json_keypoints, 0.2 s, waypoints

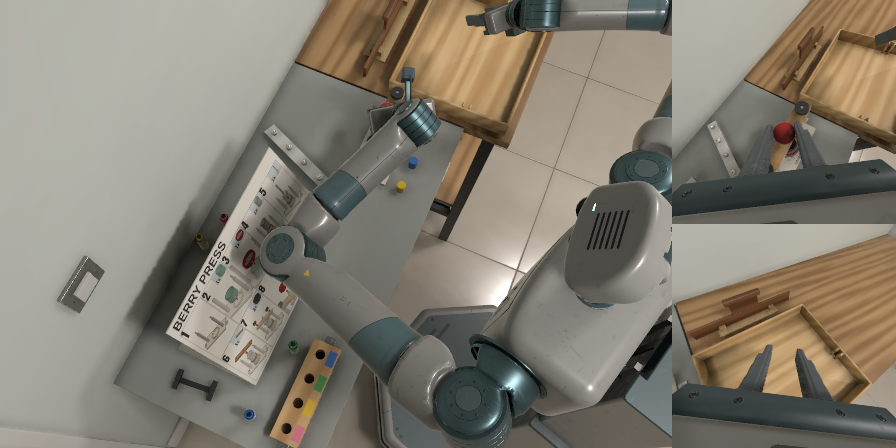R 583 -559 173, 59 -24 -77, -38 -92 0, 42. L 583 -208 187, 49 -35 -79, -58 -81 0, 36. Base. Camera 176 431 1434, 23 -27 -93, -75 -66 0
{"right": {"points": [511.4, -530.1, 265.0, 594.3, -530.8, 172.9, 570.7, -587.8, 172.8]}, "left": {"points": [524.2, -165.9, 282.2, 567.0, -231.3, 186.9, 599.8, -185.4, 186.8]}, "base": [0.0, 0.0, 0.000]}

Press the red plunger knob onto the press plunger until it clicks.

{"right": {"points": [512.4, -529.9, 265.4, 594.8, -530.2, 172.8, 571.0, -587.1, 172.4]}, "left": {"points": [523.9, -165.5, 273.6, 577.1, -215.9, 178.0, 588.7, -199.6, 178.0]}}
